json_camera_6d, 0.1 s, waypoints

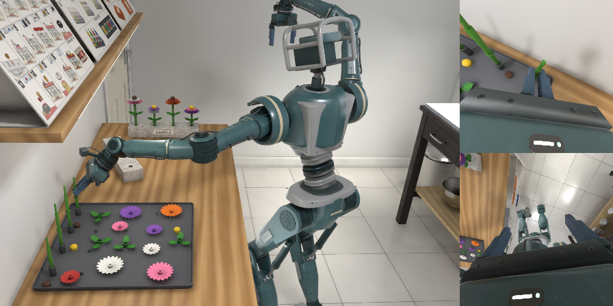R 232 -495 1939, -4 89 45, 83 -22 51, 110. L -518 126 1479, -71 70 10, -31 -43 85, 8. Base. Camera 899, 4 -89 -45
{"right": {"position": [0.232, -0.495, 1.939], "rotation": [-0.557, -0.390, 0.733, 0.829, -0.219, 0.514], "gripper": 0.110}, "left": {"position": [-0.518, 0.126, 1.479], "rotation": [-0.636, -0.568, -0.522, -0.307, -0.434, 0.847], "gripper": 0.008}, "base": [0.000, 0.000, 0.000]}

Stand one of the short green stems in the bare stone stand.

{"right": {"position": [0.232, -0.495, 1.940], "rotation": [-0.557, -0.390, 0.733, 0.829, -0.219, 0.514], "gripper": 0.110}, "left": {"position": [-0.518, 0.104, 1.479], "rotation": [-0.636, -0.570, -0.521, -0.307, -0.433, 0.848], "gripper": 0.000}, "base": [0.000, 0.000, 0.000]}
